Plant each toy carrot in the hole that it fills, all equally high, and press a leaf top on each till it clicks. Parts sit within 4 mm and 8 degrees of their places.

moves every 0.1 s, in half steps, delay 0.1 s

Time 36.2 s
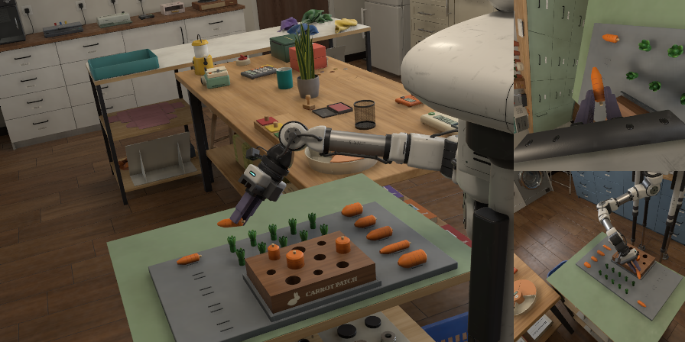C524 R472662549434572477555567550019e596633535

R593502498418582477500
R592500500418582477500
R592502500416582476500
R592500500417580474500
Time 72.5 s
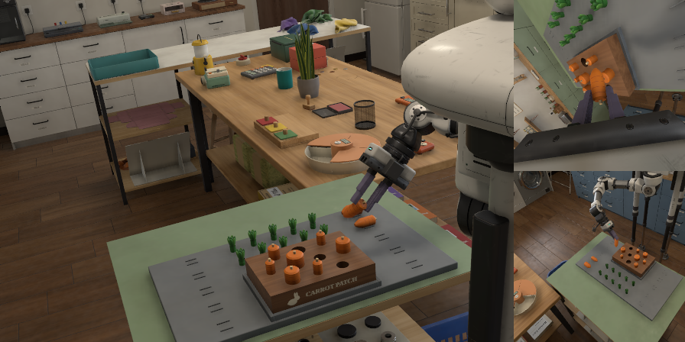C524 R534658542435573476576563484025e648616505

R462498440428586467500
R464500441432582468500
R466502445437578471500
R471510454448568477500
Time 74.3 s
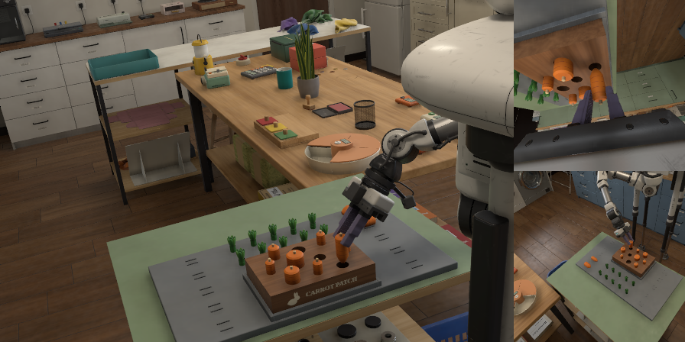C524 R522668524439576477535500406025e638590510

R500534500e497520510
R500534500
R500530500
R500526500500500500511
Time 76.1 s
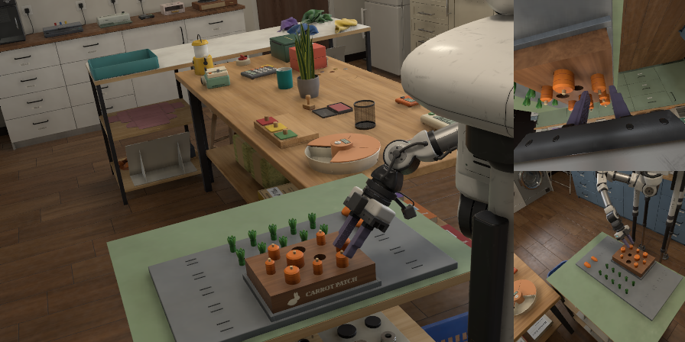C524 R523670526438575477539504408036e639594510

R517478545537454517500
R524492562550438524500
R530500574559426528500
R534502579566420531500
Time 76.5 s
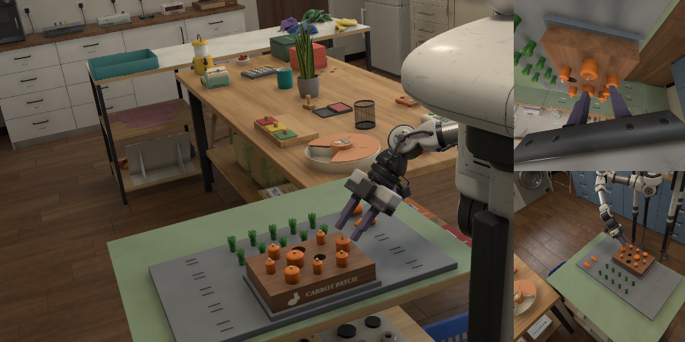C524 R528667537437574477568538437036e644608509

R534502582571418532503
R534500582572418533500
R534500582574418534500
R534502582574418534500
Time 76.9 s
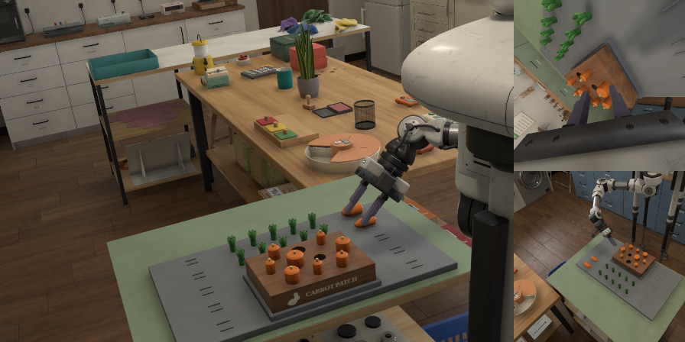C524 R535667553434571476571570507039e644626509

R533502584575418533500
R533500584577420534500
R535500585577422534500
R534500582577424534500
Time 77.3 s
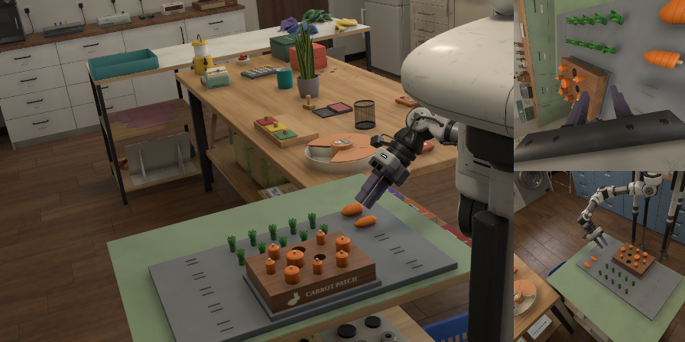C524 R543668570431568475532560573039e637637513

R533502581577424534500
R530516574571432532500
R526530566562440528500
R521542550549454521500
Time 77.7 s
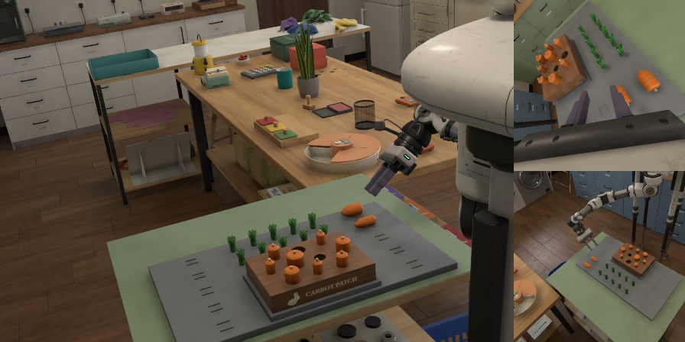C524 R549671585429565474481519596039e629642518

R514544535537468514500
R507534520521484508500
R503518510
R500506503503498500500
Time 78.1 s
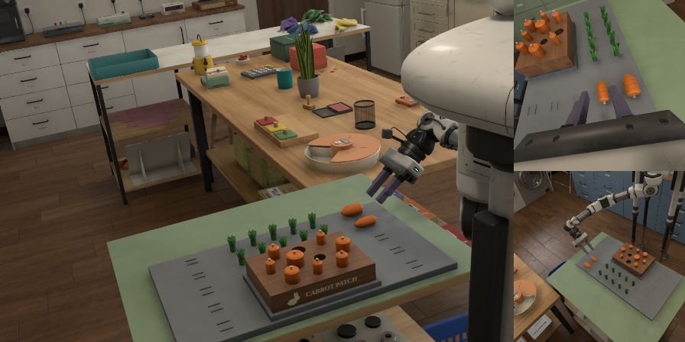C524 R551678589428564474466500594039e625645520

R500502500
R500500500
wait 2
R494512498
R486524495
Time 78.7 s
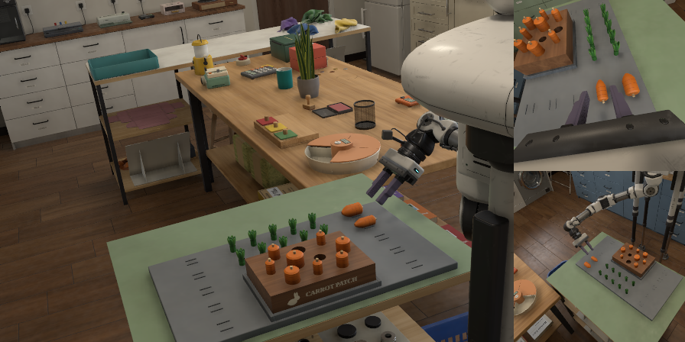C524 R551678589428565474466500594039e625645520

R481542491
R481548491
R488550493
R494544498
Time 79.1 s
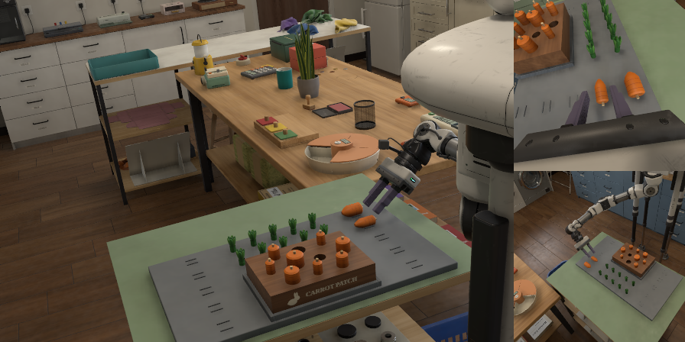C524 R548686588428565474466500594039e623650519

R499532502
R500520500500500500482
R502510501
hold
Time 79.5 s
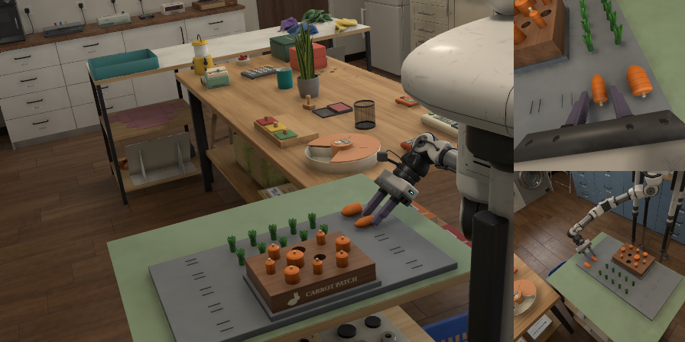C524 R548692588428564474466500594039e622652519

R500502500
R498500499500500500493
hold
hold
hold
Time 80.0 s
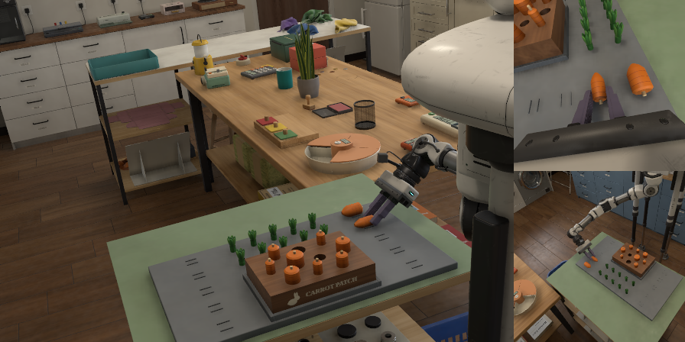C524 R548692588428564474466500594025e622652519

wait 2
R500486500
R500466500
R498430499498502499500
R496404495494506498500
R489386485481516491500
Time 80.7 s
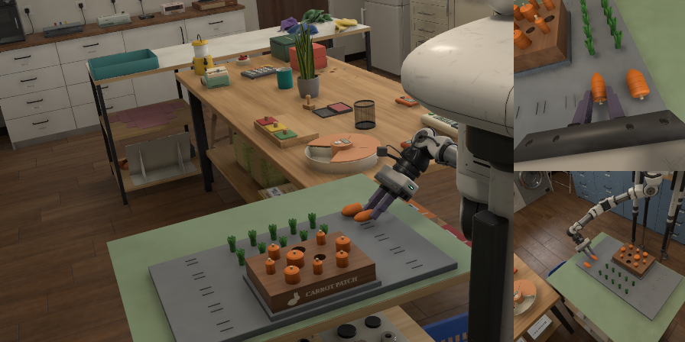C524 R547683588428565474467501594025e624647519

R482390470468530486500
R473410456451546479500
R464438444437560474500
R457466437426572469500
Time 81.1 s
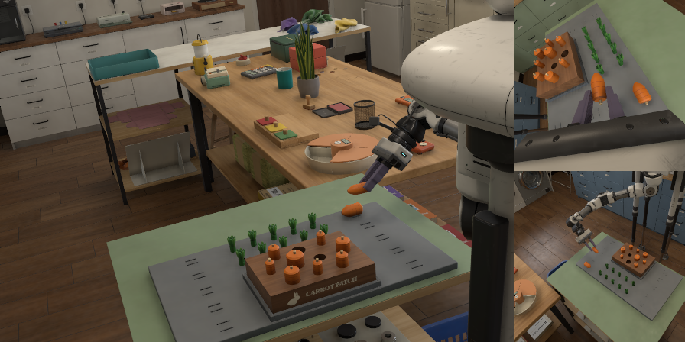C524 R543663581430566474491528596025e630638519

R454488431422578465500
R453498429420582464500
R454502427422584465500e523448492
R456500428422584465500e523432492
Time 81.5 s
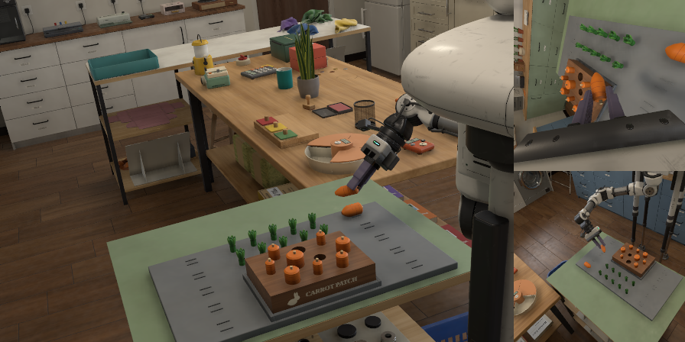C524 R534660568432569475547567558025e636629516

R456500428423584466500e515426496
R455498430424586465500e504424501
R455500430424588465500e495420504
R455498430426588466500e486406505
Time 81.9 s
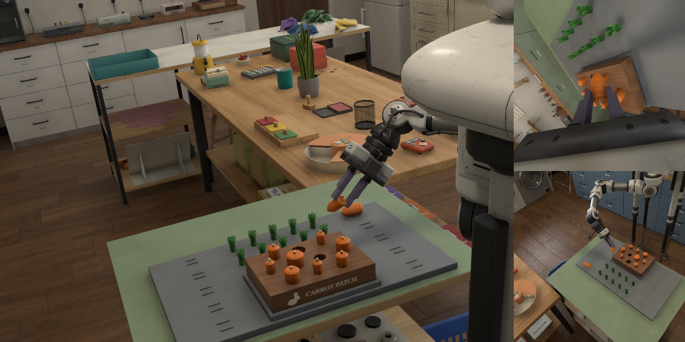C524 R524660553435572476576562483025e637613516

R456504431428586467500
R458506435434582469500
R464516441441574472500
R473528456454558479500
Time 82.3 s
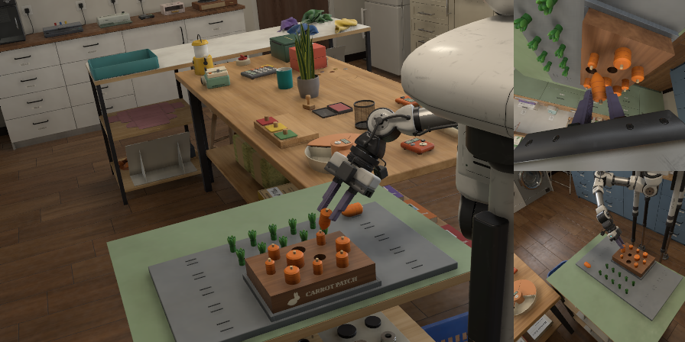C524 R515661540438575477556522421025e631594518

R481536469468542486500
R490532483481524491500
R494518491492510497500
R498508499
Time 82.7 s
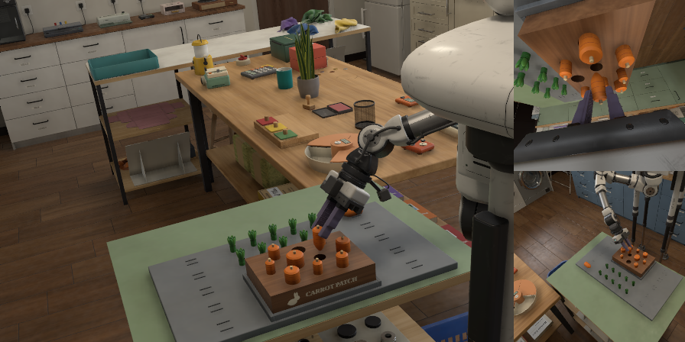C524 R511667534440576478535500406025e627590519

R500502500500500500500
hold
hold
hold
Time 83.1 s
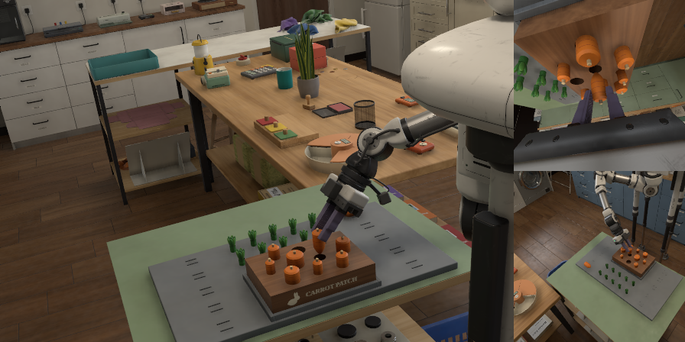C524 R511668534439576478535500406025e627590519

R500504500
R500510500499500502500
R500520500
R502526501
R500530500
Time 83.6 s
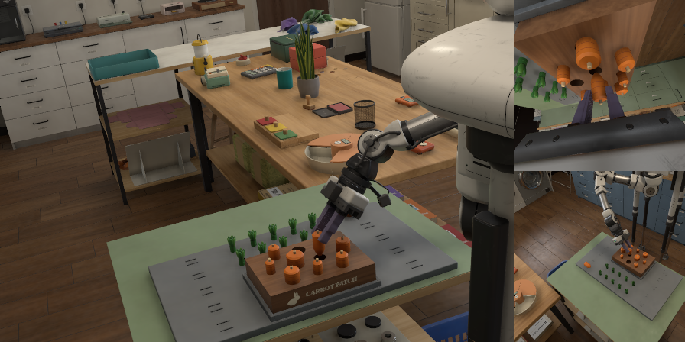C524 R511670534439576477535500406025e627592520

R500528500
R500524500
R500520500500500500511
R500512500
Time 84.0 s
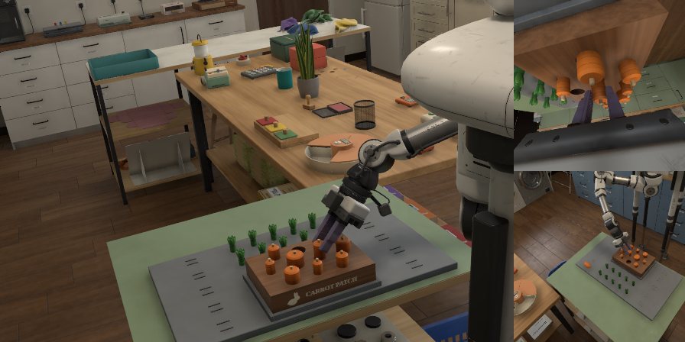C524 R511676534439576477535500406025e626595521

R500508500
hold
hold
hold
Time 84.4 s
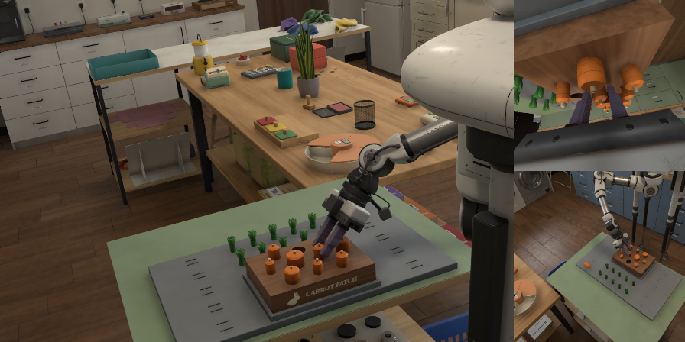C524 R511677534439576477535500406036e626595522

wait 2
R502486504503496502500
R506470512509488504500
R514452528520474510500e528514486
R520442544532458514500e532532486
